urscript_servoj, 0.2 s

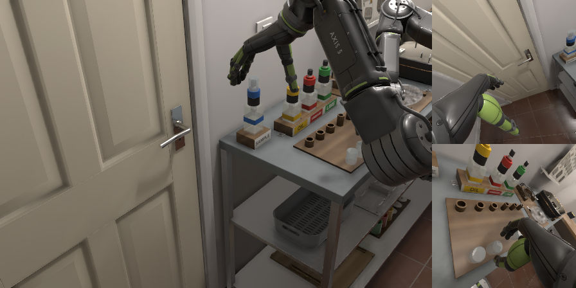R joints 105 19 -118 128 -99 100 -11, 347 -133 78, -1 0 -100, 47 -88 0, 46, tips 15 16 124, 23 77 125, 6 77 125, -10 40 66, -21 39 60. L joints 131 60 -86 91 92 -97 31, 462 339 442, 0 0 -100, -100 0 0, 96, tips 15 12 123, 21 -106 124, 4 -106 125, -13 -107 122, -28 -104 102. Torso joints 459. Base. Camera 117 1093 831, 45 -71 -54, -86 -51 -4
servoj([1.8327, 0.3295, -2.0592, 2.2288, -1.7296, 1.7374, -0.1937]) # right
rq_move(133) # right
set_thumb([0.015, 0.016, 0.124]) # right
set_index([0.023, 0.077, 0.125]) # right
set_middle([0.006, 0.077, 0.125]) # right
set_ring([-0.010, 0.040, 0.066]) # right
set_little([-0.021, 0.039, 0.060]) # right
servoj([2.2840, 1.0521, -1.4988, 1.5879, 1.6085, -1.7009, 0.5421]) # left
rq_move(0) # left
set_thumb([0.015, 0.012, 0.123]) # left
set_index([0.021, -0.106, 0.124]) # left
set_middle([0.004, -0.106, 0.125]) # left
set_ring([-0.013, -0.107, 0.122]) # left
set_little([-0.028, -0.104, 0.102]) # left
set_torso([0.459])
set_base([0.000, 0.000, 0.0000])

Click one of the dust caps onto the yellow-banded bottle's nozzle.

servoj([1.8243, 0.3275, -2.0665, 2.2271, -1.7399, 1.7340, -0.1887]) # right
rq_move(137) # right
set_thumb([0.015, 0.020, 0.124]) # right
set_index([0.023, 0.076, 0.125]) # right
set_middle([0.006, 0.076, 0.125]) # right
